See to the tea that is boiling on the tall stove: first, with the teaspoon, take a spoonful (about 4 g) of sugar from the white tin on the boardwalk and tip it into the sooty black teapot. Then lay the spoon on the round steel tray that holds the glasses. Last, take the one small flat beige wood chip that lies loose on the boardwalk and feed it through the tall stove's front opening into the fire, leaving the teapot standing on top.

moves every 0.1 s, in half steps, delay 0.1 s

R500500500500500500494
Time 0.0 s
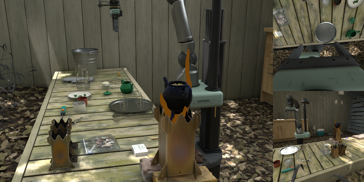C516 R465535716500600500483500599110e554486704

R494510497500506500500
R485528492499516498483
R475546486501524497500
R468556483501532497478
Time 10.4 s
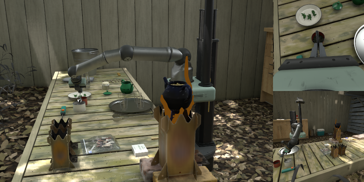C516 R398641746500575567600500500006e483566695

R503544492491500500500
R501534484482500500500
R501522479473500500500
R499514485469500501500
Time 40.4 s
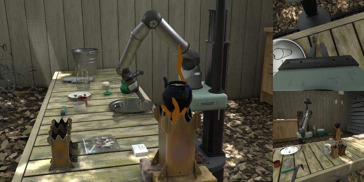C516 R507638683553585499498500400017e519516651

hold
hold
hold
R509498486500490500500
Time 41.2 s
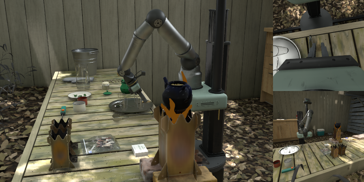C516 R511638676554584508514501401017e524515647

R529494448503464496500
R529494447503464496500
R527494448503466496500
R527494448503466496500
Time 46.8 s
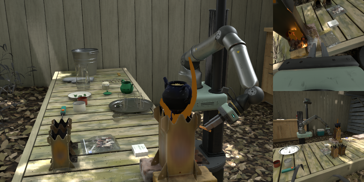C516 R571623535419559494498507600017e608537611

R507506410495472507500
R492514407495480507500
R483516425494490505500
R481512451494496505500
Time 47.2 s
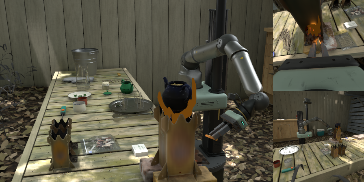C516 R571625518419555481483509598017e608545607

R488506477
hold
hold
hold
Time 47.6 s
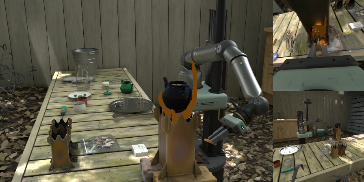C516 R569626513418553479482511598017e606552605

R480500497493500499500
R460502492487502498500
R448502491486502498500
R447502489484502499500
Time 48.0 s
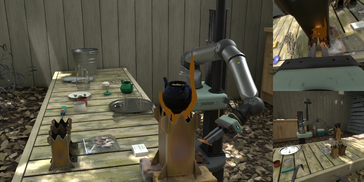C516 R563627512418552476483517597017e605551605

R447500489483504502500
R449502493484504508500
R456502494488506520500
R463502494492508529500
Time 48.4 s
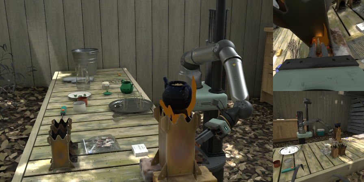C516 R551627511415545473484527595017e603551604

R469502493494508532500
R470500495495508530500
R478500496497506524500
R485500497498506517500
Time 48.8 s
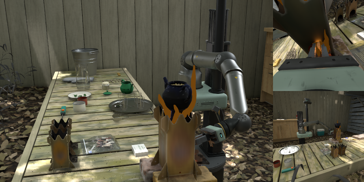C516 R544627509406524477484528595017e604565601

R493500499
R497502499499500503500
R500500500
hold
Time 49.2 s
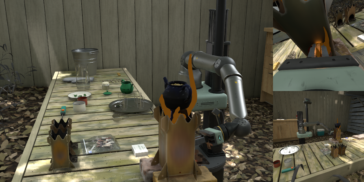C516 R543627509404518478484528595017e604571600

R500500500500500500505
R500500500
hold
hold
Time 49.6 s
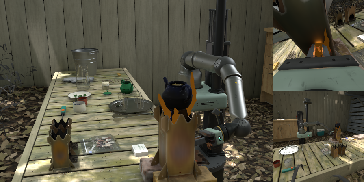C516 R543627509404518478484528595022e604571600

R503500501
R518498504
R539496509499500498500
R560494511501500497500
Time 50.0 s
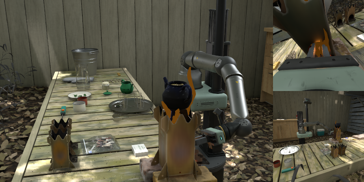C516 R547627510404519478484528595022e606570601

R576492512504500495509
R584486515510498493500e514466509
R584478515514498493506e504462507
R579474513514498493500e500468504
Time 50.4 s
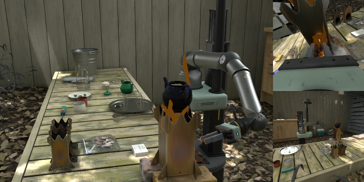C516 R563624513405524478484524596037e610566603

R574478511514498493503e500476504
R552482509511500494500e503486505
R537488506507500496500e504494503
R520496503e504498503
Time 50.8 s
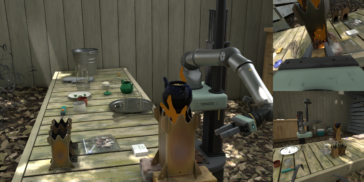C516 R577620515407530480484515597040e611560604

R504498500502500499500
hold
hold
hold
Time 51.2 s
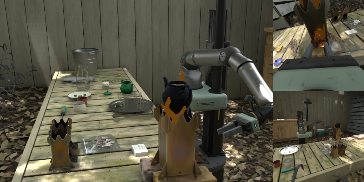C516 R578620515407531480484514598040e611560604

hold
hold
hold
hold
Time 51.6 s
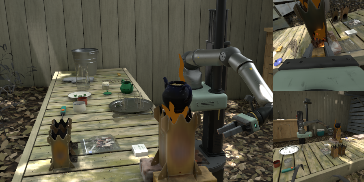C516 R578620515407531480484514598040e611560604

hold
hold
hold
hold
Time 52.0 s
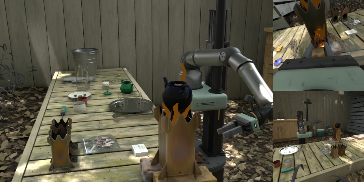C516 R578620515407531480484514598040e611560604

hold
hold
hold
hold
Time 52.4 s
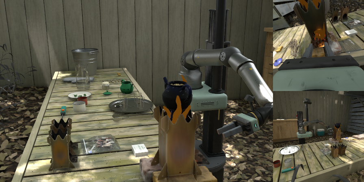C516 R578620515407531480484514598040e611560604

done
